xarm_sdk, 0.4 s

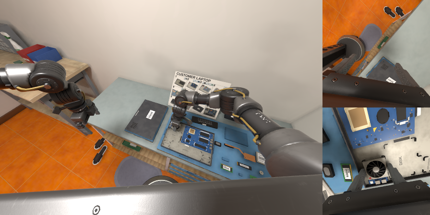R 518 -136 864, 0 1 -100, -90 43 0, 63. L 440 339 1090, 0 0 -100, 100 0 0, 110. Base. Camera 125 -6 1583, 62 -3 -78, -5 -100 0
right.set_servo_cartesian([517.8, -136.1, 863.5, -180.0, 0.4, -115.4])
right.set_gripper_position(485)
left.set_servo_cartesian([439.8, 338.9, 1090.0, 179.9, -0.1, 90.0])
left.set_gripper_position(850)
base.move(0.0, 0.0, 0.0)

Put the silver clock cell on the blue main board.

right.set_servo_cartesian([513.9, -142.0, 891.1, -179.9, 0.1, -114.0])
left.set_servo_cartesian([440.0, 339.1, 1089.7, 179.9, -0.1, 90.0])
